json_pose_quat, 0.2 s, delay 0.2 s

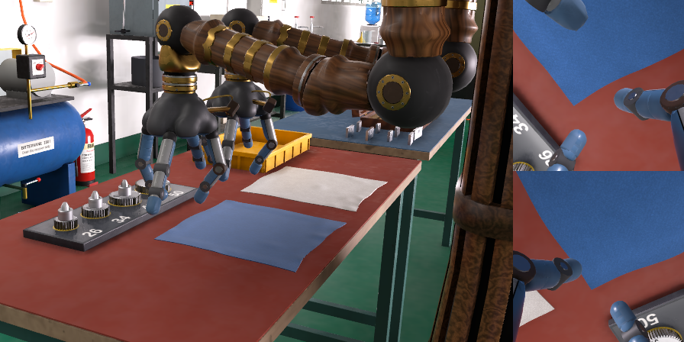R 457 -99 97, 0 0 -100, 96 27 0, 50, tips 0 -37 179, 143 0 160, 0 33 179, -145 0 159. L 452 138 99, -1 0 -100, -97 -26 1, 48, tips 0 36 179, 146 0 158, 0 -32 179, -146 0 157. Base. Camera -106 1048 424, 40 -88 -26, -91 -42 4
{"right": {"position": [0.457, -0.099, 0.097], "rotation": [0.001, -0.603, -0.798, 0.002], "gripper": 0.050, "thumb": [0.000, -0.037, 0.179], "index": [0.143, 0.000, 0.160], "middle": [0.000, 0.033, 0.179], "ring": [-0.145, 0.000, 0.159]}, "left": {"position": [0.452, 0.138, 0.099], "rotation": [0.002, 0.793, -0.609, -0.003], "gripper": 0.048, "thumb": [0.000, 0.036, 0.179], "index": [0.146, 0.000, 0.158], "middle": [0.000, -0.032, 0.179], "ring": [-0.146, 0.000, 0.157]}, "base": [0.000, 0.000, 0.000]}

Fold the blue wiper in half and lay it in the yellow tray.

{"right": {"position": [0.389, -0.105, 0.065], "rotation": [0.027, -0.624, -0.780, 0.034], "gripper": 0.032, "thumb": [0.000, -0.025, 0.176], "middle": [0.000, 0.020, 0.174], "ring": [-0.143, 0.000, 0.159]}, "left": {"position": [0.386, 0.116, 0.067], "rotation": [0.031, 0.779, -0.626, -0.027], "gripper": 0.030, "thumb": [0.000, 0.024, 0.175], "index": [0.142, 0.000, 0.161], "middle": [0.000, -0.019, 0.173], "ring": [-0.143, 0.000, 0.159]}}
